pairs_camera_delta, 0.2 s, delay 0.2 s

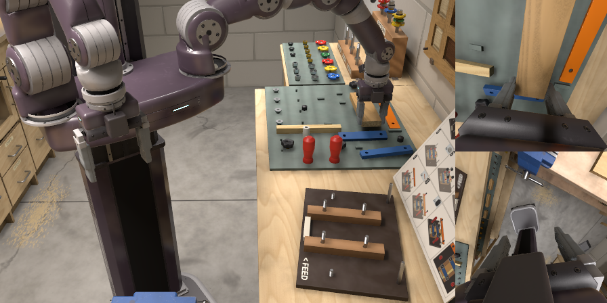R -196 21 847, 4 84 54, -85 32 -43, 94. L 439 -99 1440, 5 84 54, 100 -3 -5, 57. Base. Camera 1630, -4 -84 -54

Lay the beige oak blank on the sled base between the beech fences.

R: position x=-1 y=+0 z=+0 | L: position x=-11 y=+5 z=-79 rotation rx=-0.6 ry=-10.0 rz=-6.6 grip=-10 | base forward=+0 left=+0 turn_left=+0.0
